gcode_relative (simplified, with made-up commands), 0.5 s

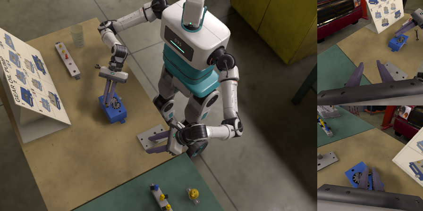R 571 -30 1069, 62 37 -70, 51 -86 0, 11. L 581 309 1154, 45 -54 -71, -77 -64 0, 50. Base. Camera 1066 788 2564, -39 -37 -85, -75 65 6

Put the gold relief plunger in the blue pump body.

T1 G91 G1 X-1.3 Y-1.3 Z-10.3 A0.0 B0.0 C0.0 S0.0
